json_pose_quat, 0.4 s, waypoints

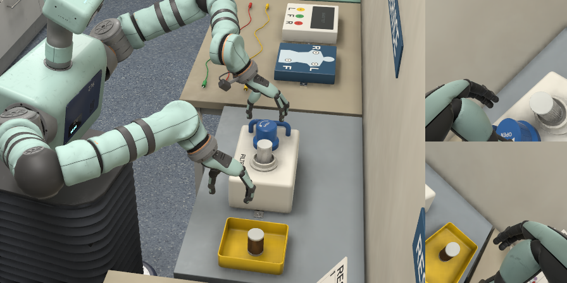R 588 -195 209, 0 0 -100, 100 5 0, 64, tips 12 1 105, 18 78 106, 3 78 105. L 585 110 207, 0 0 -100, -98 -21 0, 66, tips 12 0 104, 18 -79 106, 3 -79 105. Base. Camera 896 -1145 1091, -27 75 -60, 95 33 -2
{"right": {"position": [0.588, -0.195, 0.209], "rotation": [0.001, -0.689, -0.725, 0.000], "gripper": 0.064, "thumb": [0.012, 0.001, 0.105], "index": [0.018, 0.078, 0.106], "middle": [0.003, 0.078, 0.105]}, "left": {"position": [0.585, 0.110, 0.207], "rotation": [0.001, 0.779, -0.627, 0.001], "gripper": 0.066, "thumb": [0.012, 0.000, 0.104], "index": [0.018, -0.079, 0.106], "middle": [0.003, -0.079, 0.105]}, "base": [0.000, 0.000, 0.000]}

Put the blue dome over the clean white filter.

{"right": {"position": [0.588, -0.194, 0.209]}, "left": {"position": [0.580, 0.134, 0.211], "rotation": [-0.001, 0.868, -0.497, -0.001], "gripper": 0.074, "thumb": [0.012, 0.005, 0.104], "index": [0.018, -0.084, 0.106], "middle": [0.003, -0.083, 0.105]}}
